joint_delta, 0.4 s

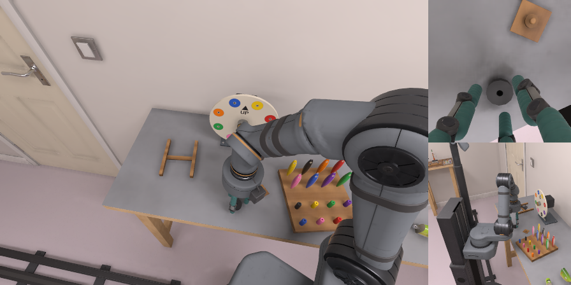R joints -5 -78 14 126 -12 46 -146, 253 289 36, 0 -1 -100, 60 -80 0, 47. Torso joints 723. Base. Camera 3 210 669, 51 33 -79, 55 -84 0

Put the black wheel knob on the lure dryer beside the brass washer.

R508493526515519449514460 B500500500
